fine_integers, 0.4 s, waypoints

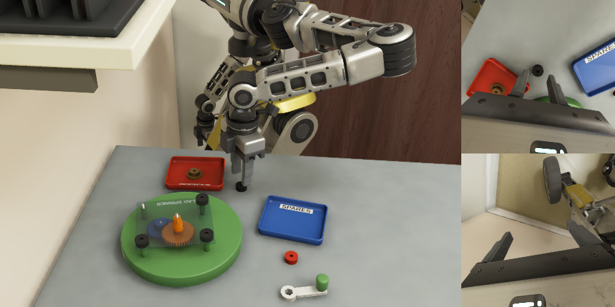R 42 -272 459, 0 0 -100, 0 100 0, 110. L 255 400 883, 0 0 -100, 0 100 0, 38. Base. Camera 660 1136 1532, -37 -73 -58, -89 45 0
4198,-27153,45902,-12,-31414,-27,11000,25502,40007,88255,16,-31407,30,3833,0,0,0

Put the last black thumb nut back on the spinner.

4281,-27141,45881,-94,-31444,-22,11000,25338,39883,85561,-50,-31422,31,3833,-34,0,0
